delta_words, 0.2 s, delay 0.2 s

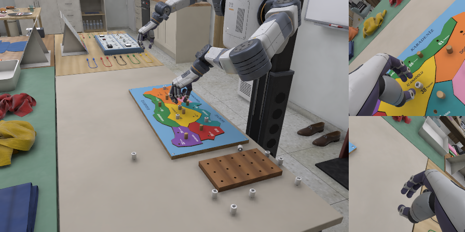R -154 380 1608, 0 100 0, -93 0 -36, 23, tips 15 28 124, 24 66 125, 6 66 125, -10 40 66, -21 40 59. L 32 485 1099, -3 100 3, 99 2 16, 22, tips 15 -29 124, 24 -65 125, 6 -66 125, -10 -40 65, -21 -39 58. Base. Camera 549, 1 46 89, 100 -1 0

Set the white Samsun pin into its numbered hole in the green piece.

R right 1 open 1t500500500i500500500m500501500r500500500l500500500 L right 15 up 7 near 100 ccw 2 close 1t500500500i500501500m500500500r500500501l500500500
